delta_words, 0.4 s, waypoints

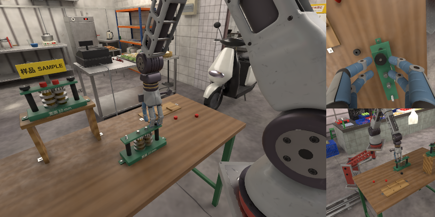R -53 385 582, -1 100 0, 43 0 -90, 36, tips 18 -26 146, 18 26 147, -18 25 146, -18 -25 146. Base. Camera 516, -1 49 87, 100 2 0

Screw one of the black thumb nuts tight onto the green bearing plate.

R right 1 near 1 ccw 2 close 1t500500500i500500500m500500500r500501500
